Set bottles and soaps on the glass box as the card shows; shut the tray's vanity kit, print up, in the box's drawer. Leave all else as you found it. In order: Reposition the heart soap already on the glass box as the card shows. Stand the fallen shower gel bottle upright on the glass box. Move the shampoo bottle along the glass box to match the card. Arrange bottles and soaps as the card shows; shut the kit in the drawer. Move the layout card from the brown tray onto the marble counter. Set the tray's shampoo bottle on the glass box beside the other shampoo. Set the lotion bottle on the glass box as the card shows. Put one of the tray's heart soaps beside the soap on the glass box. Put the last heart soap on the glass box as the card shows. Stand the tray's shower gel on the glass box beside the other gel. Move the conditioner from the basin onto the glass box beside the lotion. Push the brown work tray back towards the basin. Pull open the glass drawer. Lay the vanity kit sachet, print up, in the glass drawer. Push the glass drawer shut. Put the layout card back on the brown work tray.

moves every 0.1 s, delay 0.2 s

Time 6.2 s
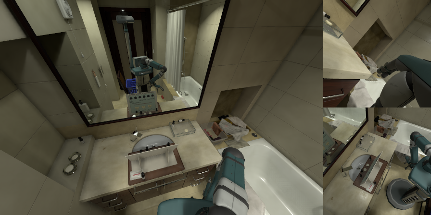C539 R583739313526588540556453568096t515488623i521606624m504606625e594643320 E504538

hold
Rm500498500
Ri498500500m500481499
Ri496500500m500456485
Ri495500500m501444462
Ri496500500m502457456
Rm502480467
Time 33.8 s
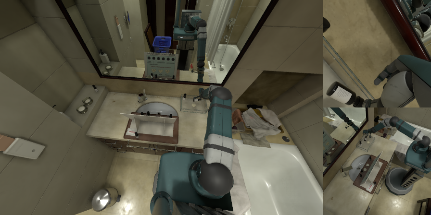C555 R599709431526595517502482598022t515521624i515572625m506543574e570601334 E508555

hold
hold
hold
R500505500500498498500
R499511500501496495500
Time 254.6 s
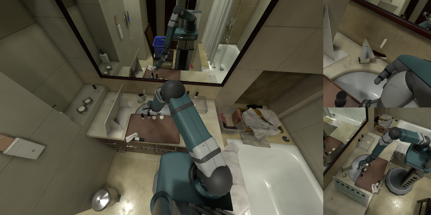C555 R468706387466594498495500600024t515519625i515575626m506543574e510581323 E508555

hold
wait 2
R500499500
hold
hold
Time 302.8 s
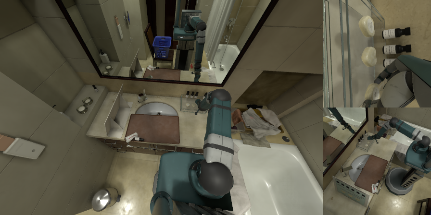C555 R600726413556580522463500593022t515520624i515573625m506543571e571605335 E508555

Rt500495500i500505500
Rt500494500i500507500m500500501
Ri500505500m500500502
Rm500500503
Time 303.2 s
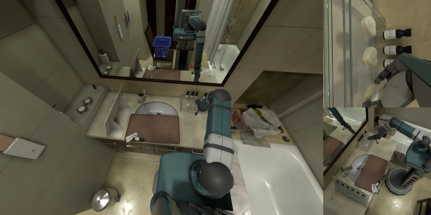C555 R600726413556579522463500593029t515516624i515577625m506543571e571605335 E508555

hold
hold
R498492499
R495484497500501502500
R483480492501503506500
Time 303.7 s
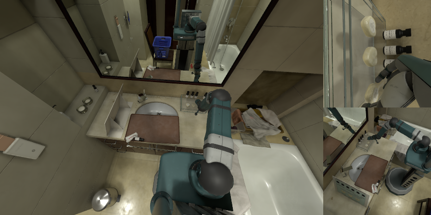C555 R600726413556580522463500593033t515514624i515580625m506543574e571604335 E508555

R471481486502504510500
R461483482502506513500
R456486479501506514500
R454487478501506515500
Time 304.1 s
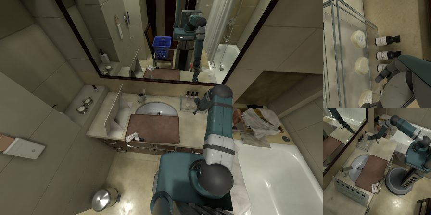C555 R588717408547586521469493595033t515514624i515580625m506543574e566593333 E508555

R454487478500507515500t500506501i500495500
R454488478500507516500
R453488478500506515500i500495500
R453489478499506515500t500502500
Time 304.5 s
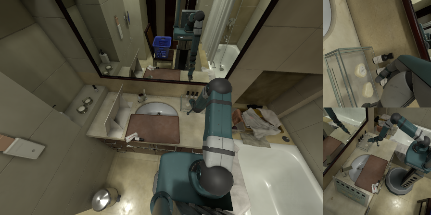C555 R571713399531593519479487597029t515516624i515578625m506543574e558582331 E508555

R453490477498506515500t500502500i500497500m500500498
R453492476498505515500m500501500
R453494476498505515500t500501500i500499500
R453495475497505515500
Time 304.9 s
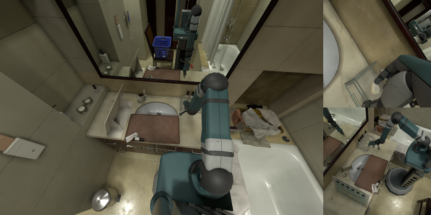C555 R551708389512598516490485598024t515520625i515574625m506543573e549575329 E508555

R453497474497505514500m500500501
R453499473496504514500t500499500
R454500472496504514500
R454501472496504514500
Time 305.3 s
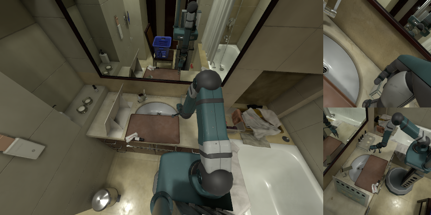C555 R530707378492599512501488599023t515520625i515574625m506544574e538572326 E508555

R454502472495504513500
R454504472494503513500
R454505471494503512500
R454506470493503512500
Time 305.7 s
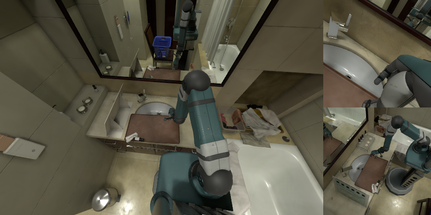C555 R511707366473596507508495600024t515520625i515574625m506544574e527571324 E508555

R455507470493503512500
R455508470493502511500
R455508470493502510500
R455508469492502510500
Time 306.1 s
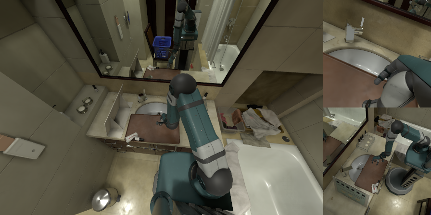C555 R492710354457590499513507599024t515520625i515574625m506544574e514574321 E508555

R456509469491502509500
R458510471491502508500
R463509473492502507500
R472506479495501506500
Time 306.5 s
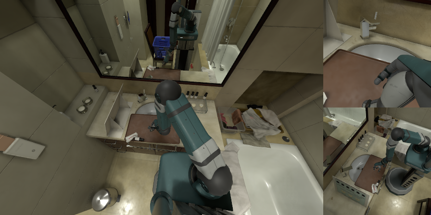C555 R473713341445583490514521597024t515520625i515574625m506544574e501578315 E508555

R480504485496501504500
R489503492
hold
hold
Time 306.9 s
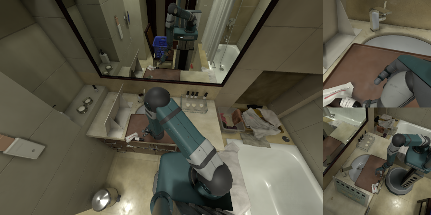C555 R462716333439578485514529595024t515520625i515574625m506544574e494580311 E508555

hold
R496505498500499500500
R491512497500497500500
R484521495500496500500
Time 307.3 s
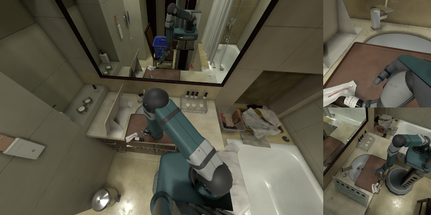C555 R461717333439578484513529595024t515520625i515574625m506544574e493581311 E508555

R480527493500495500500
R480528492500495500500
R483525494500496500500
R488520496500497500500
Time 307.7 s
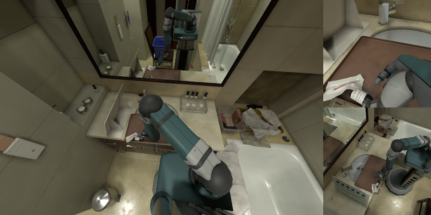C555 R454727330440578480507529595024t515520625i515574625m506544574e487591310 E508555

R494515498
R497512499
R499512500t500506500i500495500
R500512500
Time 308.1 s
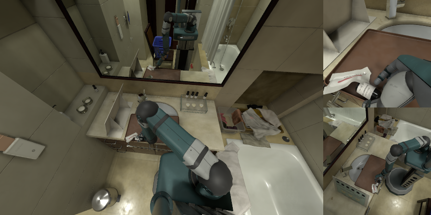C555 R450734328441578479504529595024t515520625i515574625m506544574e484599310 E508555

R501511500i500495500
R501506500t500505500i500494500
R501502500t500505500i500494500
Rt500505500i500494500
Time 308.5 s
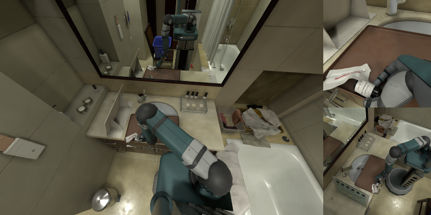C555 R450738328441578479504529595015t515526625i515569626m506544574e484603310 E508555

R500500500t500502499i500497499
Rt500506498i501494498m500500499
Rt500509497i501491497m500500497
Ri501492498
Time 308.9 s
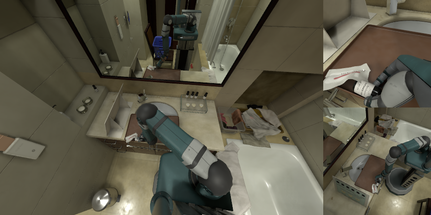C555 R450739329441578479504529595013t515527625i515566626m506544574e484603310 E508555

Rm500500497
Rm500500497
R503498503500501500500i501492498m500500497
R507496507500502500500
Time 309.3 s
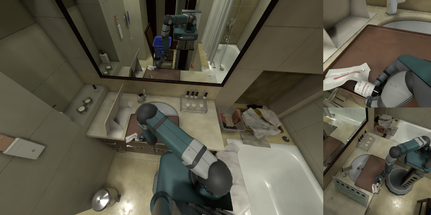C555 R450739329441578479505529595012t515528624i515566625m506544570e484603311 E508555

R511496510500503500500m500500497
R514496510500503500500
R519496509500504499500
R524496507500504498500t501508498m500500497
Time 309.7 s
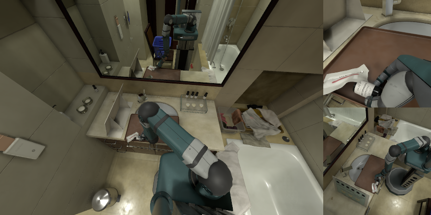C555 R454737332440578481508529595012t515528624i515566625m506544567e486601313 E508555

R530498505500504498500
R535499504500505498500
R537500503500505497500m500501498
R537499502500505497500
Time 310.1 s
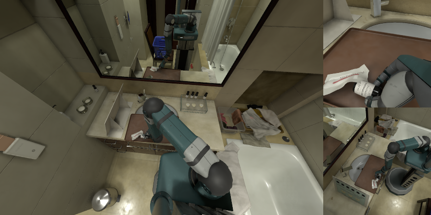C555 R468736335442580486516529594012t515528624i515566625m507544564e492600318 E508555

R537499501499505497500
R538500501499505497500
R537500500499505497500
R536500499499506497500
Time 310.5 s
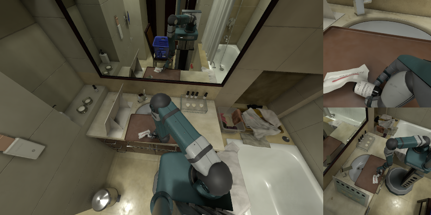C555 R482736335444582489523529593012t515528624i515566625m506545563e500599324 E508555

R535501499499506497500
R534501499500506497500
R533501497500506497500
R533500497499506497500
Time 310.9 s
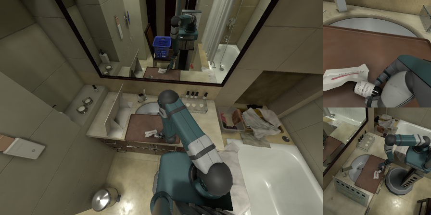C555 R496736335446584492532529590012t515528624i515566625m506545563e509599329 E508555

R533500496499506497500
R533501496499507498500
R532501496499507498500
R531501496499507498500
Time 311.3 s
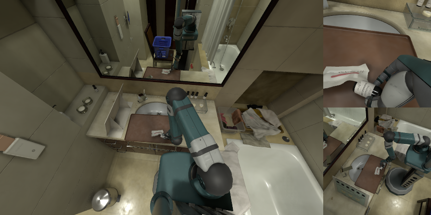C555 R510737333449586496541529586012t515528624i515566625m506545563e520600333 E508555

R527501496499506498500
R521501497499505498500
R513500499499503499500
R506500500
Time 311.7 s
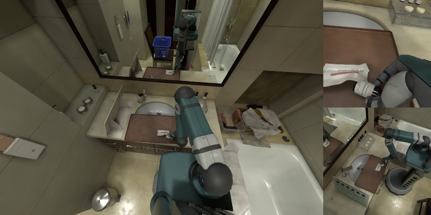C555 R521737332450587499549529582012t515528624i515566625m506545563e529602336 E508555

R502500500
hold
hold
Rt502508498
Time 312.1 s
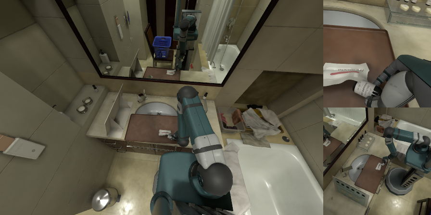C555 R523737331451587499550529581012t515528624i515566625m506545563e531602337 E508555

hold
hold
hold
hold
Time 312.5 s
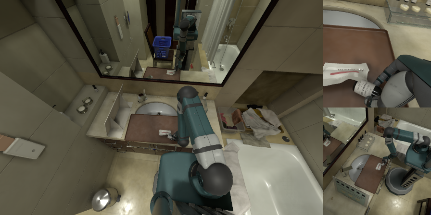C555 R523737331451587499550529581012t516528624i515566625m506545563e531602337 E508555

hold
hold
hold
hold
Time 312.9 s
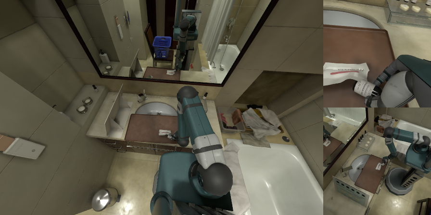C555 R523737331451587499550529581012t516528624i515566625m506545563e531602337 E508555

R500501497501501501500
R500502494501503502500
R500503492501503503500
R500503492502503503500t500506499i501494499
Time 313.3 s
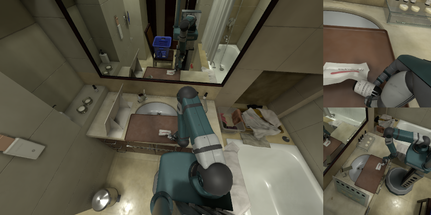C555 R522738330449586501552529580012t516528624i515566625m506545563e530603337 E508555

Rt500502500i500498500
R500501498t500499500i500501500
Rt500497500i500503500
Rt500495500i500505500
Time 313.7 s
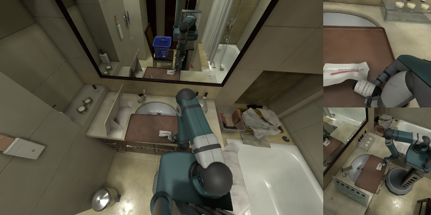C555 R522738328448585504553529580013t516527624i515567626m506545563e530606337 E508555

Rt500492500i500507500m500499505
Rt500495500i500508500m500499506
Ri500507500m500500506
Ri500507500m500500506
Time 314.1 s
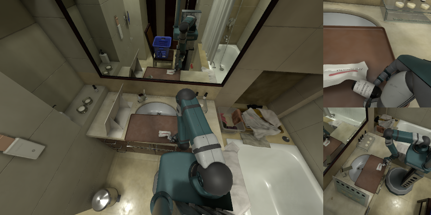C555 R522738328448585504553529580022t515521624i515571625m507544567e530606337 E508555

Rm500500505
Rm500499504
hold
Rm500500501
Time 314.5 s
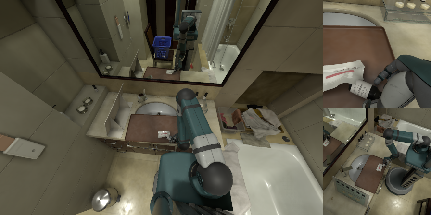C555 R522738328448585504553529580024t515520624i516574625m506544573e530606337 E508555

Ri499504500
hold
R500501500
Ri499503501
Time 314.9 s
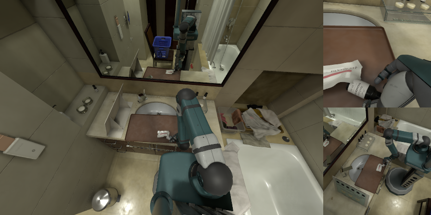C555 R522738328448585504553529580024t515520624i516575625m506544574e530606337 E508555

Ri499502501
R500496500
R500489500
R499481500500499499500i500499500
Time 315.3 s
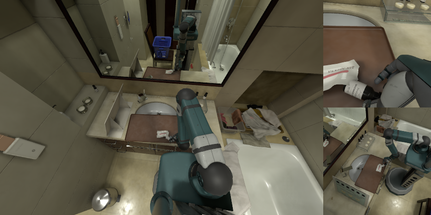C555 R522737328448585504553529580025t515520624i515576626m506544574e530605337 E508555

R499477501500497498500i501497500
R498481503500492495500
R496488506500486492500
R494493508500481490500
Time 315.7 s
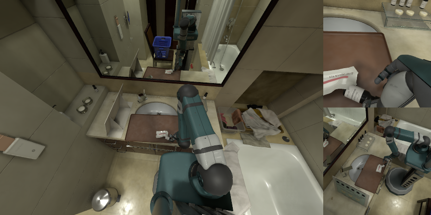C555 R522729329452588500548526584024t515520624i515575626m506544574e530596335 E508555

R494494509500478488500
R494494508500477488500
R494494508500478489500
R494494508500478489500
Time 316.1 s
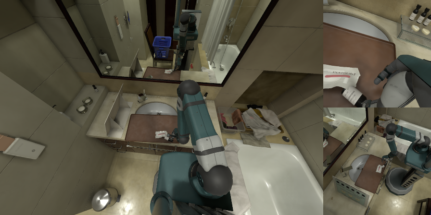C555 R521727332467594489526521594024t515520624i516574626m506544574e529587332 E508555

R494494508500477489500
R493494508500477489500
R493495508500477489500
R494495507500478490500
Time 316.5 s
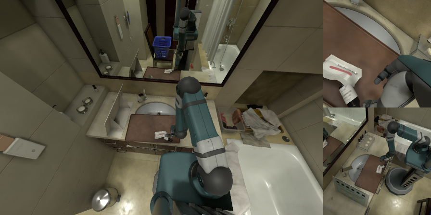C555 R519725335488598481497519598024t515520624i516574626m506544574e527581329 E508555

R495495506501480491500
R496496504501484493500
R496497503500489495500
R498499502500494497500
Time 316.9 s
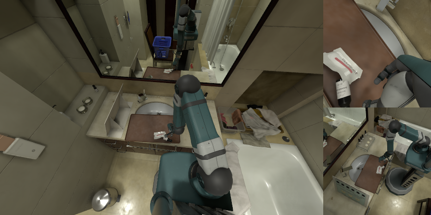C555 R518723338508598481469520593024t515520624i516574626m506544574e525577327 E508555

hold
R500500500
R499500500500500500500
hold
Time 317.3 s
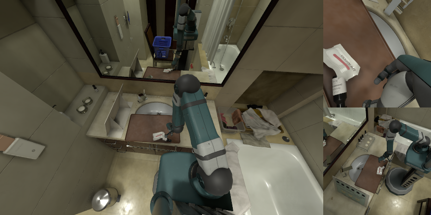C555 R517722338510598482466521592024t515520624i516574626m506544574e524577327 E508555

R500500499
Rt500496501i500504501m499500505
Rt499487502i501515502m499501521
Rt500476500i504524500m498528544
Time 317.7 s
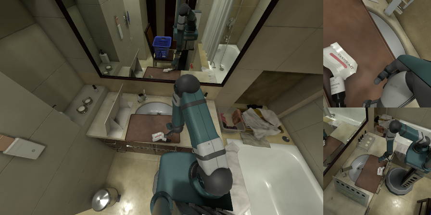C555 R517722338510598482466521592025t515519624i516575626m506543575e524577326 E508555

Rt500473498i504525498m498555545
Rt500479497i505518496m499554529
Rm500540509
Rt500496499m500519500
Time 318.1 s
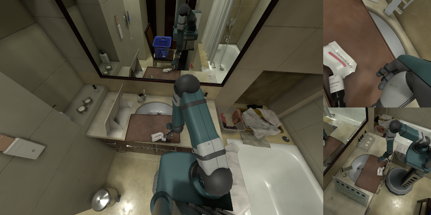C555 R517722338510598482466521592088t515492624i520602625m504588625e524577326 E508555

hold
Rt500504501i500498500m500495499
Rt500512501i500490500m500488500
Rt500512501m500487500
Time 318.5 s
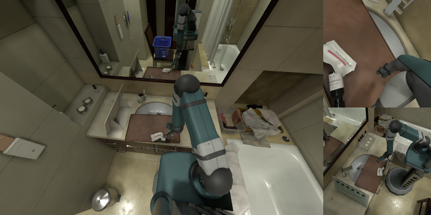C555 R517722338510598482466521592096t515488623i521601626m504605625e524577326 E508555

Rt500513500m500487500
Rt500512500i500493499m500488500
Rt500513500i500489500m500488500
Rt500513500i500488500m500488500
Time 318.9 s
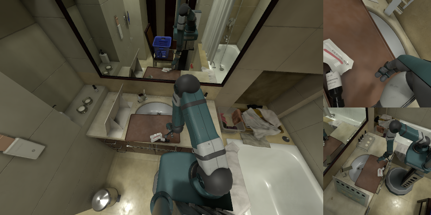C555 R517722338510598482466521592066t515506624i521589625m504586625e524577327 E508555

Rt500512500i500489500m500488500
Rt500510500i500488500m500490500
Rt500508500i500495500m500495500
Rt500502500i500494500m500497500
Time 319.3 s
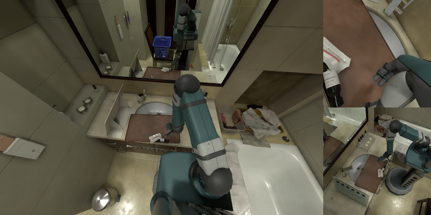C555 R517722338510598482466521592038t515520624i521574626m504572625e524577327 E508555

Rt500503500
Rt500501500i500496500
Rt500502500i500499500
hold
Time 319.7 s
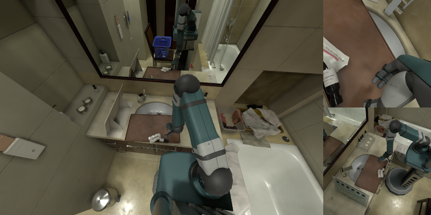C555 R517722338510598482466521592032t515522624i521570626m504571625e524577327 E508555

hold
hold
hold
hold
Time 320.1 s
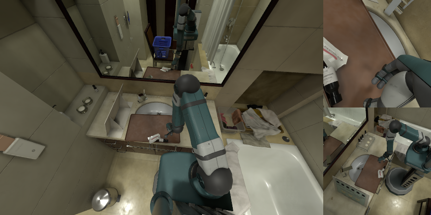C555 R517722338510598482466521592032t515523624i521570626m504571625e524577327 E508555

hold
hold
hold
hold
